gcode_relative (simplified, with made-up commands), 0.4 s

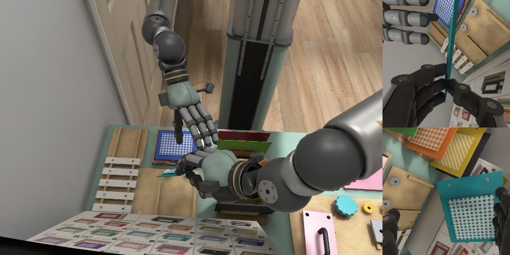R 423 -110 182, 63 41 -66, 35 60 72, 126, tips 0 -76 145, 23 74 146, 0 74 146, -23 75 146. L 541 -79 249, -26 -68 -69, 64 41 -65, 0, tips 0 8 144, 23 -6 146, 0 -6 146, -23 -6 146. Base. Camera 793 0 783, -55 -16 -82, -26 96 -2

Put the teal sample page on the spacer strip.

T1 G91 G1 X30.9 Y10.3 Z9.1 A1.4 B-9.2 C6.9 S126.1
T2 G91 G1 X-1.2 Y-8.1 Z-7.3 A-1.4 B0.7 C-0.2 S0.0
